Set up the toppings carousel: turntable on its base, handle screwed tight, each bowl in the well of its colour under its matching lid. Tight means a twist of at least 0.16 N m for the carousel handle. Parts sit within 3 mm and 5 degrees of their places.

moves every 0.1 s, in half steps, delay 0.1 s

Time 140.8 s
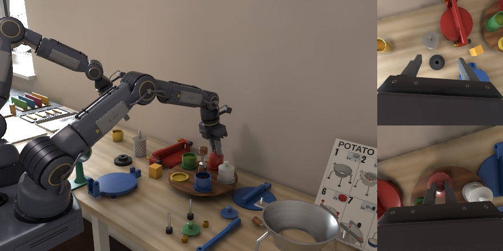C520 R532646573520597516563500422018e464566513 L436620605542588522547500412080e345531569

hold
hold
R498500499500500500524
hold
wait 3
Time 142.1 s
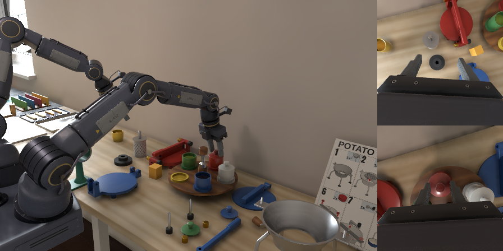C520 R532647573520597516563500422042e464566513 L436620605542588522547500412080e345531569

R498438490 L477522567498490506500
R499424470 L468530591496486507500
R499424445 L466534599495482506500
R502432426 L465534601494480508500
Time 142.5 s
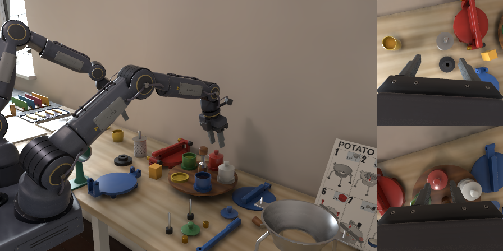C520 R532635569520596517563500422042e463561510 L431625619536590523554500416084e347534574

R504438414 L465534604495480509500
R502448413 L468534601495480509500
R502446410 L466536602494478508500
R501448412 L465534601494480508500
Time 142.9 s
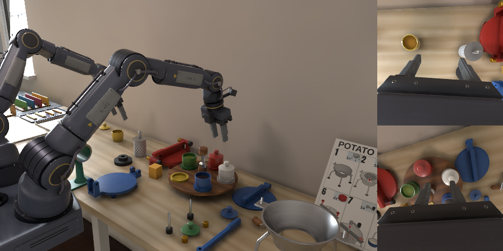C520 R533622551520596517563500422042e460548497 L424633642526594523566500425084e351542584

R501448412 L466536599495480506500
R502448410 L470548592495480506500
R504446412 L473560582493482505500
R502446413 L481560554496486505500
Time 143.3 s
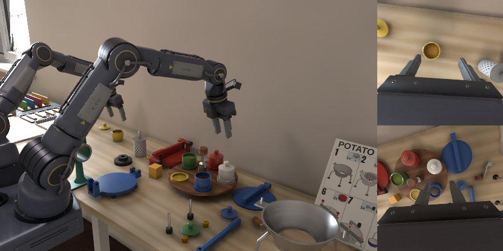C520 R534610530520596517563500422042e455537481 L416644665518596521578499437084e358560597

R501448415 L489554525497490503500
R501458430 L496530505
R501472452
R499486476
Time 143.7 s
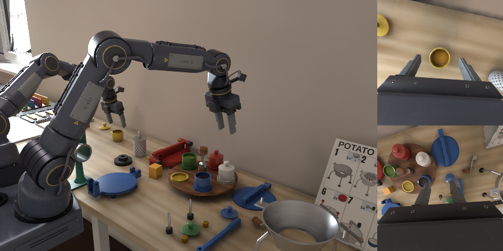C520 R534601516520596517563500422042e452534473 L415652669515597520580500441084e360566600

R499494492
hold
hold
L500522497
L500546497
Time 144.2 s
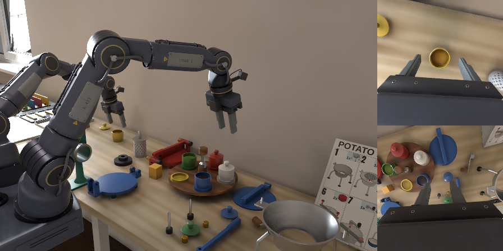C520 R534600514520597516563500422042e452533471 L415652669515597521580500440084e360566600

L500556497
L498550499500500500469
L497540497
L497528497
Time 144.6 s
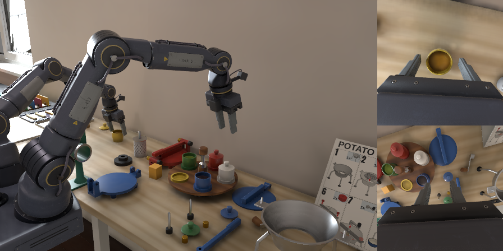C520 R535600514520597516563500422042e452533471 L415665668515597520580500440084e362572602

L498514499
hold
hold
L500466497
